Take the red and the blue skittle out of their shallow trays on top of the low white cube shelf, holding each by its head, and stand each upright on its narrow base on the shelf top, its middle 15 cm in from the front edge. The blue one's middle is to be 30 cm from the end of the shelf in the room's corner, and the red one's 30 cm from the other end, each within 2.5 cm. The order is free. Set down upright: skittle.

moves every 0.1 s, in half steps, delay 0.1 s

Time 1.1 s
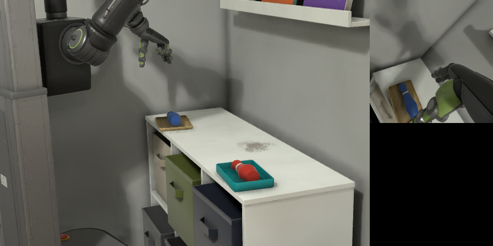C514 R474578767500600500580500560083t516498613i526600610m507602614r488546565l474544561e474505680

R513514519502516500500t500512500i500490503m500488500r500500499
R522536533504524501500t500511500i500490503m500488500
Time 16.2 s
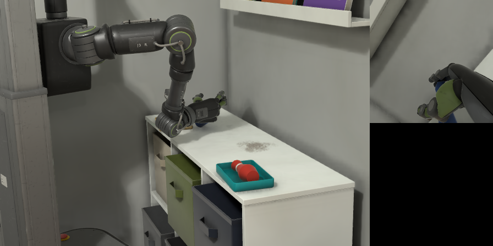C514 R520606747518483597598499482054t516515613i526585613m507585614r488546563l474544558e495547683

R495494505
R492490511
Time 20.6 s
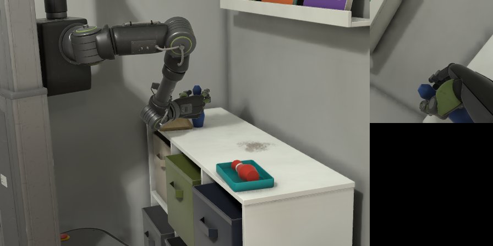C514 R508606761519484597598506482041t516523613i525583614m507578614r487546564l474544558e495550691

Ri500494500r501500500
Rt501508499i500497500m500496500l500500499
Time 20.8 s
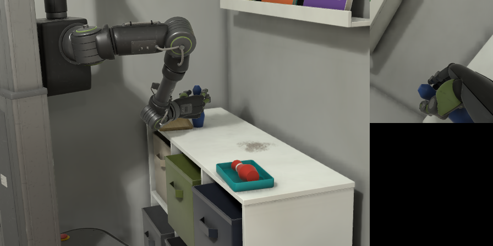C514 R508606761519484597598506482037t516523613i525576614m507577614r488546564l474544558e495550691

Rt502519495i500494499m499491498r500500497l500500498
Rt500502500i500495500m500496500r499500500l499500500
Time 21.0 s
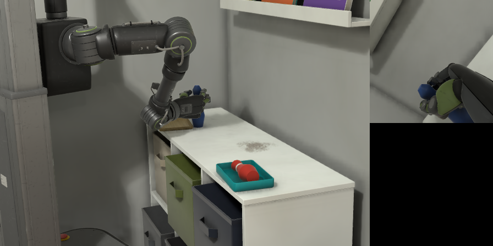C514 R508606761519484597598506482026t517530612i525573614m507573614r488546563l474544557e495550691

Ri501499500m500494501r500500501l500500501
Rt500502500i500496500m500499501r500500501l500500501
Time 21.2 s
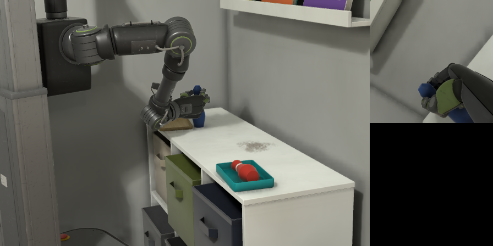C514 R508606761519484597598506482026t516529612i525571614m507572614r488546563l474544557e495550691

Rt502518494i499489498m500493497r500500498l501500499
Rt504531487i498483497m499488495l501500498
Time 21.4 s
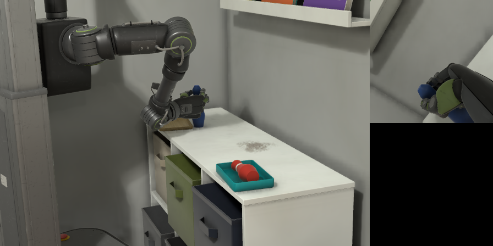C514 R508606761519484597598506482023t516530612i525570614m507569614r488546563l474544558e495550691

R498498502t504531486i498483496m499487495r500500498
R498488502t505531485i498481495m499486495r500500498l500500498
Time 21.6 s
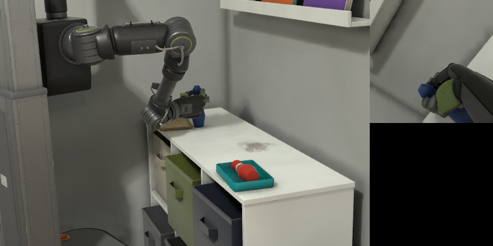C514 R508606761519484597598506482021t516531612i525569614m506569613r488546561l475544556e495550691

R500476498t505531485i498480495r500500498l500500498
R509468486r500500498
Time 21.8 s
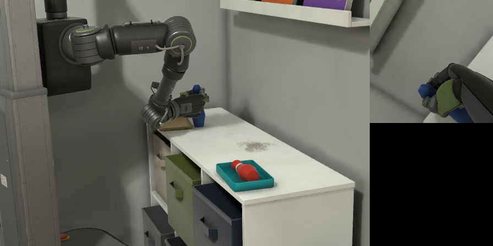C514 R508604761519484597598507482021t515531612i525569614m506568613r488546560l475544555e495548690

R522470472r500500498l500500498
R533480456
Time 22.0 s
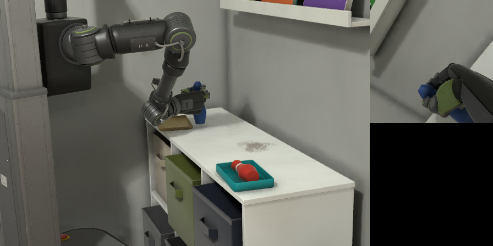C514 R510601758519485597598506482021t514531612i525568614m506568613r488546559l475544554e495545687

R542488445t507532484r500500498l500500498
R542498445
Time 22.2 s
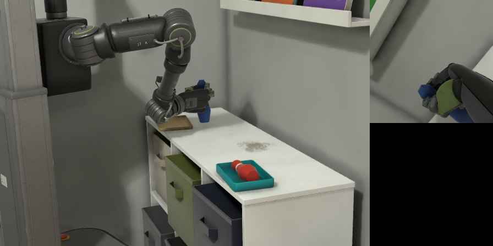C514 R514600753519485597598506482021t514531612i525568614m506568613r488546558l474544553e495542682

R535504456
R520504473r500501498l500501499
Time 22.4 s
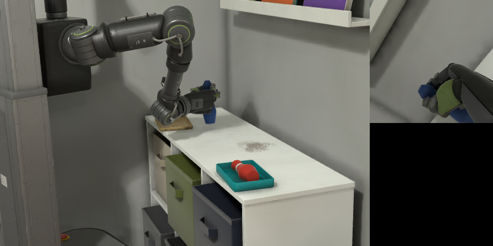C514 R518600749519485597598507482021t514531612i525568614m506568613r488546557l474544552e495541680

R506500491
hold
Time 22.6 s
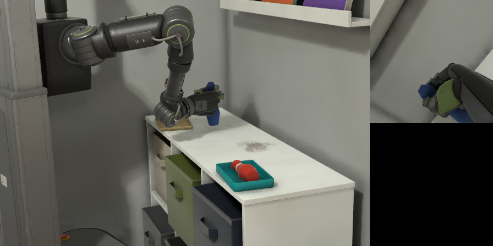C514 R519601746519484597598506482021t514531612i525568614m506568613r488547556l474545552e495541678

hold
hold
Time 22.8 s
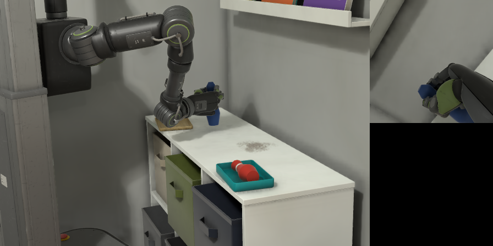C514 R519601747519484597598506482021t514531612i525568614m506568613r488547556l474545551e495541678

R500512502505500505500
R500524502510500510500
